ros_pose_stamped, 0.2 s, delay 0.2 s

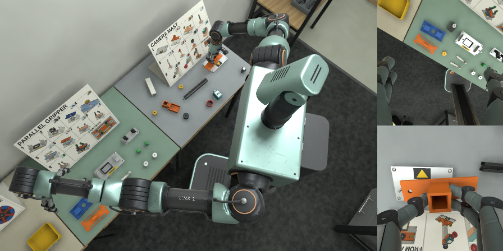R 264 -592 98, -4 2 -100, 43 90 0, 24, tips 0 -21 145, 12 19 146, -12 19 146. L 694 317 408, 0 0 -100, 0 -100 0, 126, tips 0 75 145, 12 -74 147, -12 -74 147. Base. Camera 241 320 1434, 5 -33 -94, -97 -23 3
right_pose: {position: {x: 0.2636, y: -0.5923, z: 0.0985}, orientation: {x: -0.219, y: -0.975, z: -0.004, w: 0.019}}
right_gripper: {position: 0.0236}
right_thumb: {thumb_x: 0.0000, thumb_y: -0.0212, thumb_z: 0.1446}
right_index: {index_x: 0.0115, index_y: 0.0195, index_z: 0.1464}
right_middle: {middle_x: -0.0115, middle_y: 0.0194, middle_z: 0.1464}
left_pose: {position: {x: 0.6941, y: 0.3170, z: 0.4084}, orientation: {x: -1.000, y: 0.000, z: 0.001, w: 0.001}}
left_gripper: {position: 0.1261}
left_thumb: {thumb_x: 0.0000, thumb_y: 0.0751, thumb_z: 0.1455}
left_index: {index_x: 0.0115, index_y: -0.0741, index_z: 0.1465}
left_middle: {middle_x: -0.0115, middle_y: -0.0741, middle_z: 0.1465}
base: {forward: 0.0000, left: 0.0000, turn_left: 0.000}

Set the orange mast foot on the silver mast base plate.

right_pose: {position: {x: 0.2600, y: -0.6401, z: 0.0770}, orientation: {x: -0.253, y: -0.967, z: -0.006, w: -0.003}}
right_gripper: {position: 0.0090}
right_thumb: {thumb_x: 0.0000, thumb_y: 0.0062, thumb_z: 0.1318}
right_index: {index_x: 0.0115, index_y: -0.0040, index_z: 0.1369}
right_middle: {middle_x: -0.0115, middle_y: -0.0028, middle_z: 0.1370}
left_pose: {position: {x: 0.6943, y: 0.3169, z: 0.4085}, orientation: {x: -1.000, y: 0.000, z: 0.001, w: 0.001}}
